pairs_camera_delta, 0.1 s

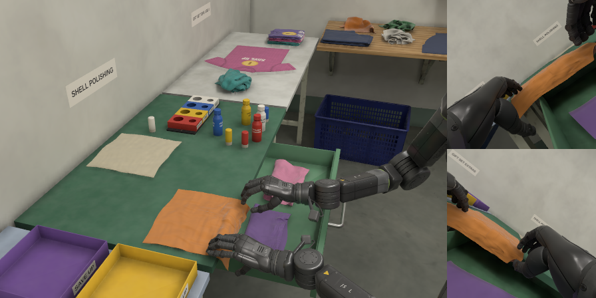R 76 162 1243, -70 53 48, -68 -70 -23, 25, tips 15 27 124, 21 66 125, 4 66 125, -13 67 122, -28 68 110. L 9 280 1101, -65 47 60, 64 76 11, 85, tips 15 3 124, 21 -97 126, 4 -96 125, -13 -97 121, -28 -97 106. Base. Camera 1553, -1 -87 -50

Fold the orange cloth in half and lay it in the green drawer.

R: position x=+0 y=+0 z=+0 grip=-1 thumb thumb_x=+0 thumb_y=+0 thumb_z=+0 index index_x=+0 index_y=+0 index_z=+0 middle middle_x=+0 middle_y=+0 middle_z=+0 ring ring_x=+0 ring_y=+1 ring_z=+0 little little_x=+0 little_y=+0 little_z=+0 | L: position x=-11 y=-3 z=+3 rotation rx=+0.1 ry=+0.0 rz=+0.0 thumb thumb_x=+0 thumb_y=+0 thumb_z=+0 index index_x=+0 index_y=+0 index_z=+0 middle middle_x=+0 middle_y=+0 middle_z=+0 ring ring_x=+0 ring_y=+0 ring_z=+0 little little_x=+0 little_y=+0 little_z=+0 | base forward=+0 left=+0 turn_left=+0.0
